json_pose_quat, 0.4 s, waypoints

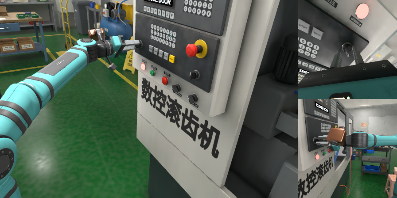R 626 410 1320, 100 8 0, -6 71 -71, 32. Camera 183 -511 1606, 44 76 -48, 88 -48 5
{"arm": {"position": [0.626, 0.410, 1.320], "rotation": [0.662, -0.295, 0.645, -0.244], "gripper": 0.032}}

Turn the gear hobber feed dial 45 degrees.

{"arm": {"position": [0.626, 0.411, 1.320], "rotation": [0.664, -0.291, 0.645, -0.241], "gripper": 0.000}}
